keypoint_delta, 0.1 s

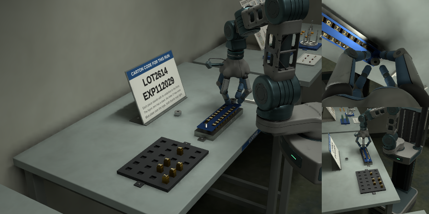R 256 638 1447, 0 100 1, 68 0 73, 42, tips 0 -30 158, 30 0 157, 0 30 158, -30 0 157. Base. Camera 1604, -1 42 91, 100 3 0

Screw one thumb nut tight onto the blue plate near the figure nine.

R500500500525500481475500519t500499499i500500499m500500499r500500500 B500500500
